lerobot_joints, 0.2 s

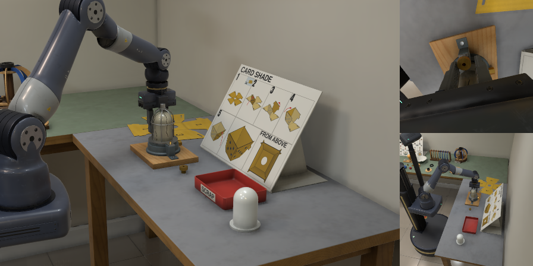R joints -32 45 70 0 66 -66, 508 279 77, -1 -1 -100, 99 14 -1, 34. Torso joints 395. Camera -25 -1437 632, 35 89 -30, 93 -37 0
{"j1.pos": -31.9, "j2.pos": 45.0, "j3.pos": 69.7, "j4.pos": 0.1, "j5.pos": 65.9, "j6.pos": -66.1, "grip.pos": 31, "t1.pos": 395.1}

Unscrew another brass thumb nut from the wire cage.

{"j1.pos": -31.8, "j2.pos": 44.3, "j3.pos": 71.0, "j4.pos": 0.0, "j5.pos": 65.3, "j6.pos": -62.9, "grip.pos": 24, "t1.pos": 395.1}
